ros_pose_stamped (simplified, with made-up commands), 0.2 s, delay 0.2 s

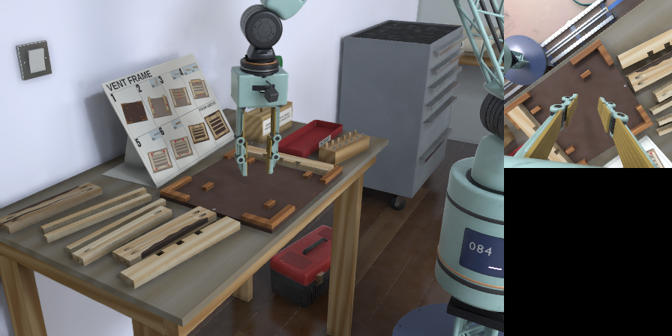R 433 -523 101, -1 -5 -100, 73 -68 2, 53. Camera 1458 133 627, -77 -50 -40, -54 84 -1
pose: {position: {x: 0.4332, y: -0.5234, z: 0.1011}, orientation: {x: 0.917, y: 0.397, z: -0.016, w: 0.020}}
gripper: {position: 0.0532}

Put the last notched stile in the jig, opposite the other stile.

pose: {position: {x: 0.5245, y: -0.5276, z: 0.0974}, orientation: {x: 0.966, y: 0.258, z: -0.002, w: 0.008}}
